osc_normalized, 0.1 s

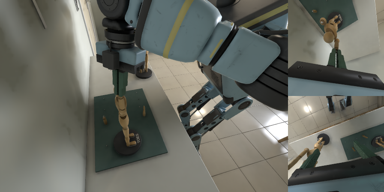R 349 -110 371, 0 0 -100, 0 100 0, 110. L 558 339 374, 13 17 -98, -79 61 0, 5. Base. Camera 530 634 629, -9 -72 -69, -99 13 0

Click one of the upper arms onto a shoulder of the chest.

[0.000, 0.000, 0.000, 0.000, 0.000, 0.000, -1.00, 0.000, 0.000, -0.018, 0.000, 0.000, 0.000, 1.00, 0.000, 0.000, 0.000]
